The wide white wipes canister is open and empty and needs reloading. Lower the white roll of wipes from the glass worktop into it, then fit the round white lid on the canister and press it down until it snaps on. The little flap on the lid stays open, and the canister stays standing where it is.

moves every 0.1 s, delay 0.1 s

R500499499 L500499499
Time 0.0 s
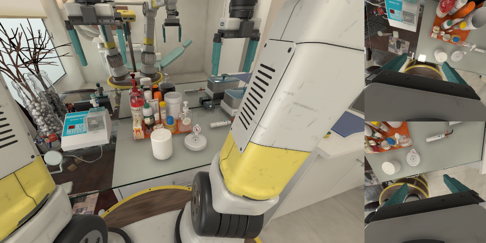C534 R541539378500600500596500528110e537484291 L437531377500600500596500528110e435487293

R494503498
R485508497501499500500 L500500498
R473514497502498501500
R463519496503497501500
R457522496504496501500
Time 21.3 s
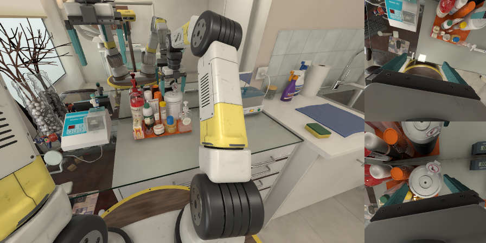C534 R487588453492598515590500544110e521511359 L437531377500600500596500528110e435487292

R505457483
R509465468
R513476456
R515485450
R514491450
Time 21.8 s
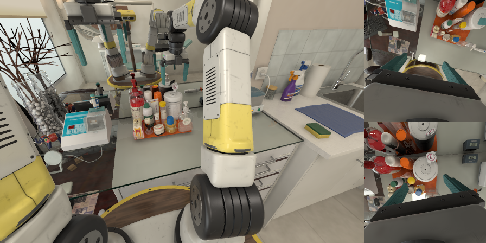C534 R490569440492598516590500544110e525500346 L437531377500600500596500528110e435487292

R513493453
R511494461
R508496472
R505497483
hold
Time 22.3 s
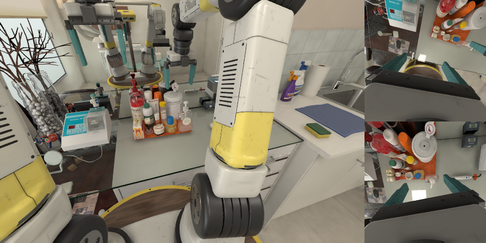C534 R497566419492598516590500544110e531489325 L437531377500600500596500528110e435487293

hold
hold
hold
hold
hold
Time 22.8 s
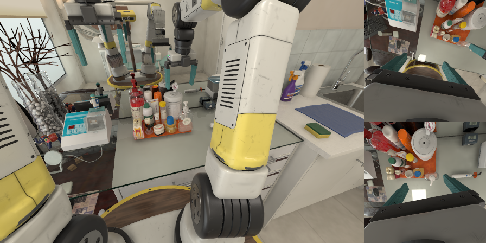C534 R497565417492599515590500544110e531489323 L437531377500600500596500528110e435487292

hold
hold
hold
hold
hold
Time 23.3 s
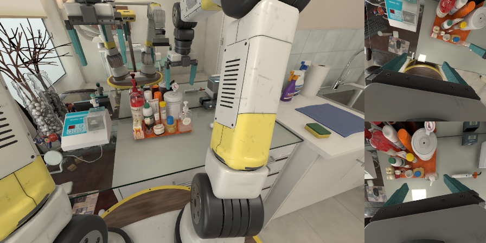C534 R497565417492599515590500544110e531489323 L437531377500600500596500528110e435487292

done
